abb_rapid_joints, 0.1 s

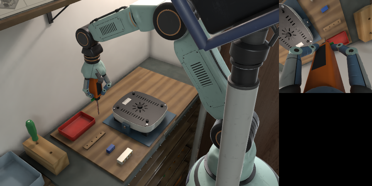R joints -3 24 88 0 60 -27, 532 32 247, 2 1 -100, 86 51 2, 39, tips 0 -28 146, 20 12 145, -26 16 145. Torso joints 299. Base. Camera -98 617 892, 45 -65 -61, -82 -57 0
MoveAbsJ [-3.3,24.3,87.8,0.1,60.5,-27.2], vmax, fine, tool0;
g_MoveTo 38.7;
Set_thumb [0.0,-27.7,145.6];
Set_index [20.5,12.1,145.3];
Set_middle [-26.3,15.6,145.4];
Set_torso [298.6];
Set_base [0.0,0.0,0.0];

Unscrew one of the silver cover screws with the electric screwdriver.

MoveAbsJ [2.1,23.2,89.5,0.5,60.0,-32.7], vmax, fine, tool0;
g_MoveTo 24.2;
Set_thumb [0.0,11.0,121.4];
Set_index [-20.3,-12.3,106.9];
Set_middle [17.7,-12.5,107.8];
